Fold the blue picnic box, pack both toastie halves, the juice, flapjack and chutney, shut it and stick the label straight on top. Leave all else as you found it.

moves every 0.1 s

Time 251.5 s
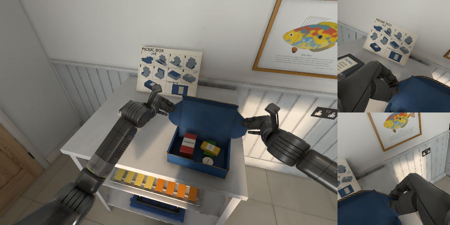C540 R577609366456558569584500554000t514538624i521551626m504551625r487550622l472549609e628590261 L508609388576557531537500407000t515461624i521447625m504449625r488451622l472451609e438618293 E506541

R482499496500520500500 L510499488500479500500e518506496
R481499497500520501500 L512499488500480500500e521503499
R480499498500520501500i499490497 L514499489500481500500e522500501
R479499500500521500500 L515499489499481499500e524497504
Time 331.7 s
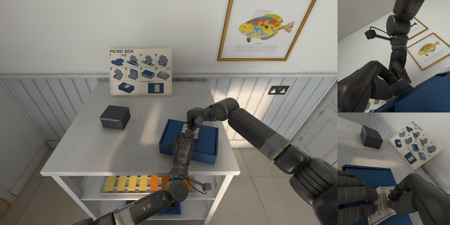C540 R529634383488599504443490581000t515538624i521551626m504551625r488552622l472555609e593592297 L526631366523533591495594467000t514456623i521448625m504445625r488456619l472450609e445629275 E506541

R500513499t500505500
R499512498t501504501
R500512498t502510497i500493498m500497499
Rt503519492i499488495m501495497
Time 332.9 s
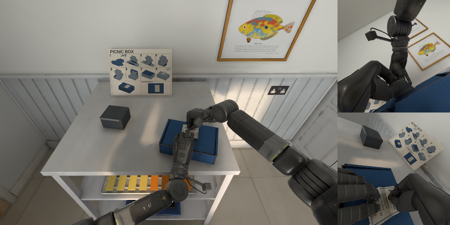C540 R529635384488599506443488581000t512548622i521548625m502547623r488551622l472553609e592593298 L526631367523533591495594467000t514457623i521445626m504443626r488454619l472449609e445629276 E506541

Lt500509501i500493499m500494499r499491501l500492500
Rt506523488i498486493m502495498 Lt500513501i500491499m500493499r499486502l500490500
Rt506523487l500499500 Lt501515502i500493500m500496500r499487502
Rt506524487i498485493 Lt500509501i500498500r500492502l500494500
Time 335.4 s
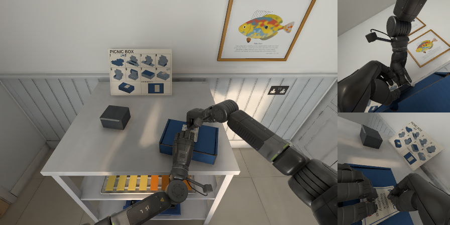C540 R529635384488599506443488581000t514550621i522549625m505548623r488551621l472552609e592593297 L525630363521540589493592461017t515469624i521437625m504437625r487437621l472436609e444630273 E506541

L496499489
L497499492498500500500
hold
hold
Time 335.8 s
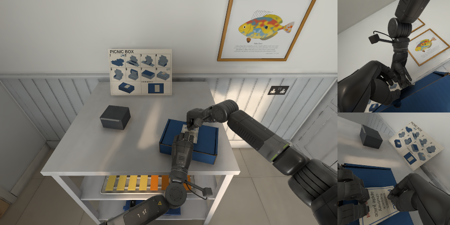C540 R529635384488599506443488581000t514550621i522549625m505548623r488551621l472552609e592593298 L524630361521542588492591458017t515469624i521437625m504437625r487437621l472436609e443631270 E506541

hold
L497498498496501502500t500496500i500502500m500503500r500504500l500503500
L495496497492503504500t500495500i500503500m500504500r500505500l500505500
L497492506486502506500m500504500r500505500e496498504
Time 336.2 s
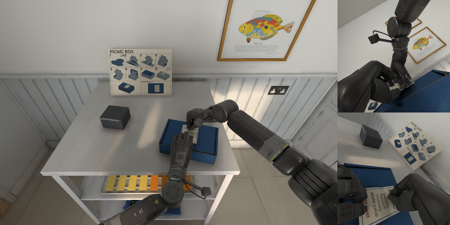C540 R529635384488599506443488581000t514550621i522549625m505548623r488551621l472552609e592593297 L523630360521547586490588454012t515466624i521439625m504440625r487440621l472438609e441632269 E506541

L502490519483501506500t500496500i500503500m500504500r500505500l501505500e507493517
L508492530480500505500t500496500i500503500m500504500r500505500l501505500e515488529
L510501533480501505500t500496500i500503500m500505500r500505500l500505500
L509507530483501504500t500496500i500504500m500505500r500504500l500504500
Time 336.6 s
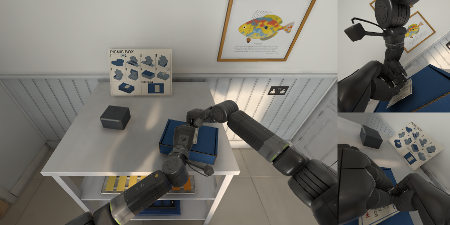C540 R529635384488599506443488581000t514550621i522549625m505548623r488551621l472552609e592593297 L526630371518570569482571432002t515461624i521443625m504446625r487447622l472445609e445628278 E506541

L506510524488500503500t500496500m500505500
L504513517493500502500t500496500i500504500
L501515510i500504500
L499511499i500504500
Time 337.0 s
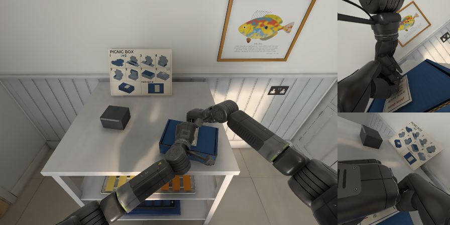C540 R529635384488599506443488581000t514550621i522549625m505548623r488551621l472552609e592593297 L527634376516576563481565426000t515456624i521446626m504449625r487449622l473447609e449625284 E506541

L497506490t501491497i499504499m501503499
L495505485t503478490i499513494m501507497
L494504483t505467480i498520489m501511494
L494503482t506464477i498523488m501512493
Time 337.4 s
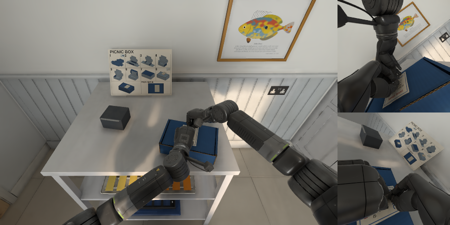C540 R529635384488599506443488581000t514550621i522549625m505548623r488551621l472552609e592593297 L526636371516576563481565426000t515449622i523446625m503451625r487449622l473447609e447627281 E506541

L495501483t505468480i497522489r500504500l500504500e491505491
L495501483t505475485i497519491m502509495e491504492
L495501485t505481489i498516493m502507497
L497500490t504485492i498514494m502505497r500497500l500497500
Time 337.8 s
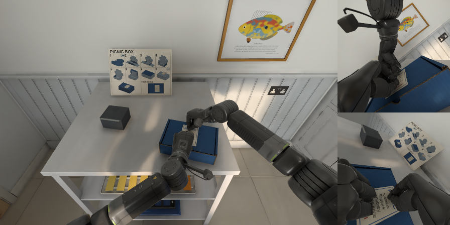C540 R529635384488599506443488581000t514550621i522549625m505548623r488551621l472552609e592593297 L524636365516576562481565426000t514448621i522445626m503451625r487453622l472451609e444628277 E506541

L498500496m501506497r500501500l500501500
Lt503487494i498513495m501504498r500497500l500497500
Lt503486493
Lt502489495i499512495r500502500l500501500
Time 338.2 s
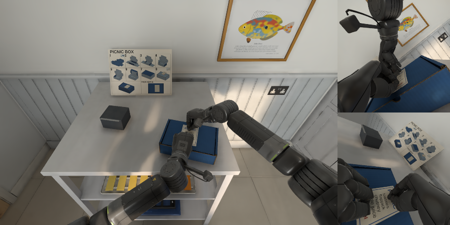C540 R529635384488599506443488581000t514550621i522549625m505548623r488551621l472552609e592593297 L524636364516576563481565426000t515449622i522444626m504451625r487450622l472448609e444629276 E506541

R500504498t505525484i497484491m500494497r500503501l499503500 L499495499t502493497i499509496m500501499r500500501l499500501
R500495498t502503497i499500498m499508501r499513502l498510501 L499488496t501510501i499496499m500491500r499490501l497489502
R502486497t501475504i499522501m500521503r499524501l499520501 L494482495t500530503i501482500m499472503r499476502l499476501
R505478496500501500500t501466505i499526501m499526503r500525500l501524500 L485481497t500536503i500480500m499468503r500475500l501474500
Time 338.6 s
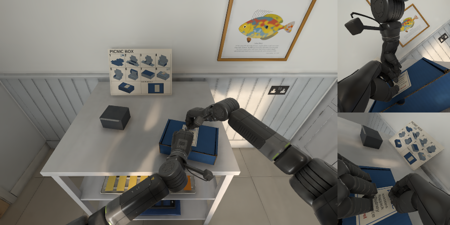C540 R529632382488599504443490581005t515541622i522561626m505561625r487569623l471568611e593592297 L523632362516577562481564426018t516466624i522433626m503433627r486435624l470432611e443629275 E506541

R518477490501503501500t500464505i500518500m499521502r501515498l501518499 L473482502499500500500i499483500m500480500r501485499
R535482482502506501500t500482500i499512499m499513499r501507499l501510499 L461484507498500501500r501491498l502491498e467491508
R549486477502508501500 L453485512497500501500r501494499e460487510
R553487476502509501500m500504500 L451486514497500501500i500499500e458485509
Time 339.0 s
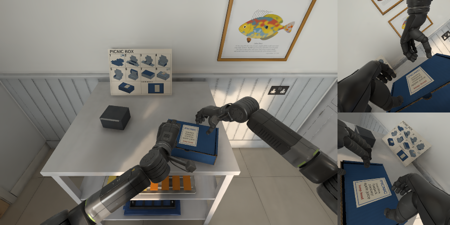C540 R544626376488599508450487586049t515515624i521579625m504579625r488580622l472582610e605591290 L507626365515578560480562424049t515485624i521421625m504421626r488421622l472419609e431626278 E506541

R553488476501509501500 L450487514497500500500e458483506
R552487476501508501500 L450487513497500500500e458481505
R551487476502508501500 L450486513498500501500e459478504
R552487476502508501500 L451486513498500501500e461476503
